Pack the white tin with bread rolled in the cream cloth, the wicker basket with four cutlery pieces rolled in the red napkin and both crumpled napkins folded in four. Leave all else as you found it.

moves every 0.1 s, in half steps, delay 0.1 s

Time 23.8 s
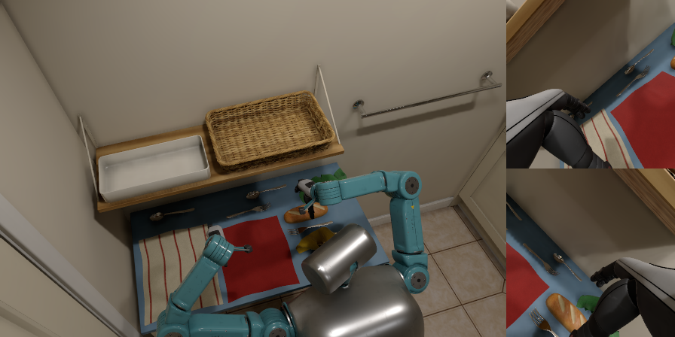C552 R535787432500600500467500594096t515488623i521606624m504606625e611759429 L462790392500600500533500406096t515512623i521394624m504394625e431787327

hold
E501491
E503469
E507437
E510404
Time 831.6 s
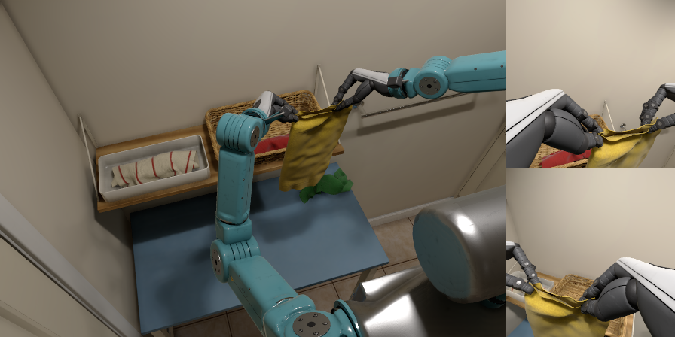C552 R544660421436576485471494595000t513544624i521549625m503554627e638600366 L516660412571566525529506404000t515460625i522448626m503455623e482692340

R481462507493502496500 L482462512494502500500
R479456507493504496500e495508511 L478456513492504500500
R486470504495504496500 L485470508
L495490503498500499500
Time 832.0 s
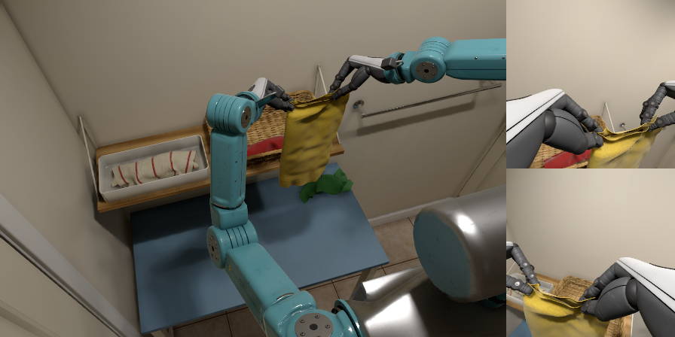C552 R541652423438576483473499596000t513544624i521549625m503554627e637602367 L513652415572567520527501404000t515460625i522448626m503455623e481683344

hold
hold
hold
hold
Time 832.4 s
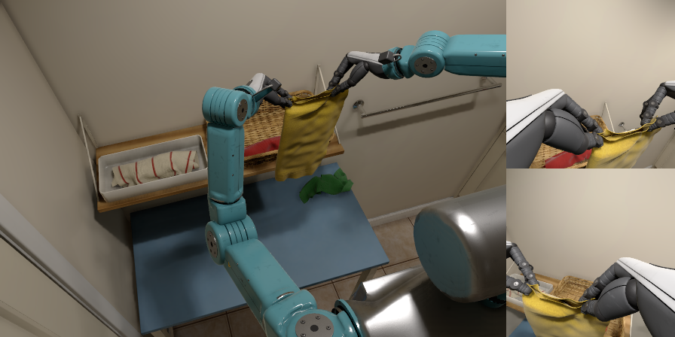C552 R541652423438577483474500596000t513544624i521549625m503554627e637602367 L513652415572567520527500404000t515460625i522448626m503455623e481683344

hold
hold
hold
hold
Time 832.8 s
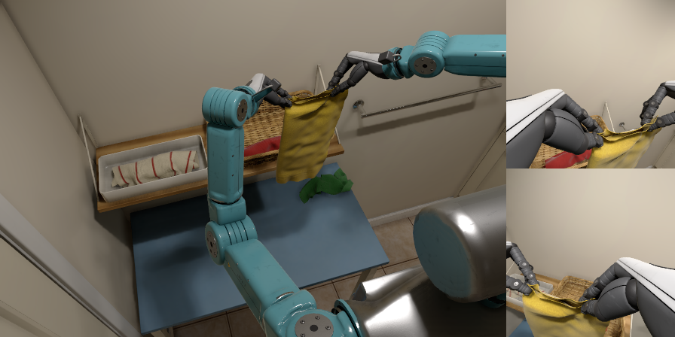C552 R541652423438577483474500596000t513544624i521549625m503554627e637602367 L513652415572567521527500404000t515460625i522448626m503455623e481683344

hold
hold
hold
hold
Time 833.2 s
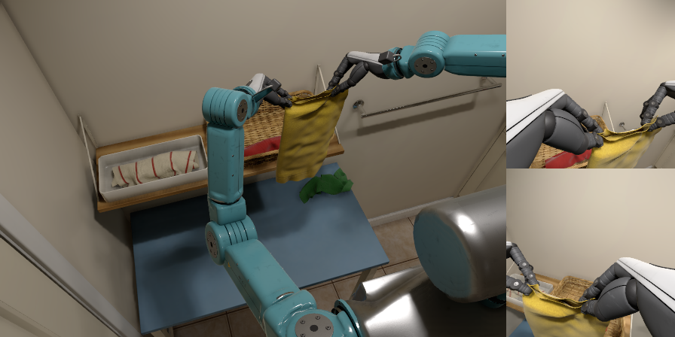C552 R541652423438577483474500596000t513544624i521549625m503554627e637602367 L513652415572567521527500404000t515460625i522448626m503455623e481683344

hold
hold
R500494500 L500494500
R500486500 L500488500
R500480500e509506507 L500482500498502499500
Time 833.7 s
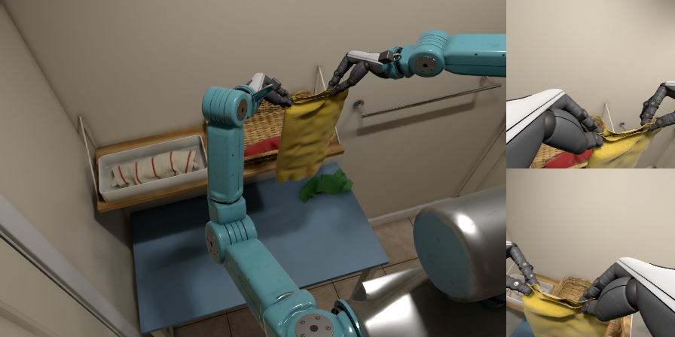C552 R541651423438577483474500596000t513544624i521549625m503554627e637602367 L513651415572567521527501404000t515460625i522448626m503455623e481682344

R500478500 L502478501
R500478500 L502476501
R500478500 L502478501
R500478500e509510507 L500480500
